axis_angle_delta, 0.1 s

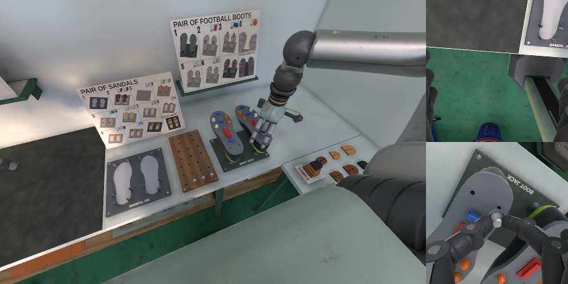R 438 -372 182, 1 1 -100, -60 80 1, 7, tips 0 -13 144, 23 78 145, 0 12 146, -23 78 145. L 453 424 333, 0 0 -100, 0 -100 0, 126, tips 0 76 145, 23 -74 147, 0 -74 147, -23 -74 147. Base. Head -21 53. Camera 123 -27 661, 56 -22 -80, -36 -93 0

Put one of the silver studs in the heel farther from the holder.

right position: 0.2 -3.1 -0.8; rotation: -0.15 -0.06 0.99 4.1; gripper: 0.0; thumb: 0.0 0.9 -0.4; index: 0.0 -0.1 0.0; middle: 0.0 -1.3 -0.6; ring: 0.0 0.0 0.0
left position: 0.0 0.0 0.0; rotation: 0.68 0.73 0.00 0.1
base: 0.0 0.0 0.0
